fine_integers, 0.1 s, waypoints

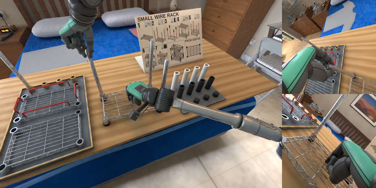R 524 99 233, 28 28 -92, 64 66 40, 0, tips 21 44 80, 17 51 125, 6 44 74, -10 40 66, -22 38 60. L 542 240 445, -1 0 -100, -46 -89 0, 6, tips 15 -37 125, 24 -62 126, 6 -55 125, -10 -40 62, -21 -39 55. Base. Head 6 39. Camera 141 8 684, 68 8 -73, 10 -100 -1
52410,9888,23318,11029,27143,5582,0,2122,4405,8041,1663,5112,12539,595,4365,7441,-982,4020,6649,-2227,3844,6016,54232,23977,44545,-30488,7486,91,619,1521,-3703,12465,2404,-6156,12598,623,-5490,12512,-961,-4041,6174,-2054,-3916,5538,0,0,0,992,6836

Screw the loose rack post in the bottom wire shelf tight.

52393,9645,21670,11144,27271,5200,0,2149,4402,8061,1665,4807,12438,588,4354,7486,-984,4020,6640,-2225,3844,6008,54405,24055,44402,-26532,16905,169,0,1614,-5079,11976,2257,-5312,12378,543,-5006,12310,-961,-4041,5874,-2054,-3916,5338,23,-45,-1,886,6803
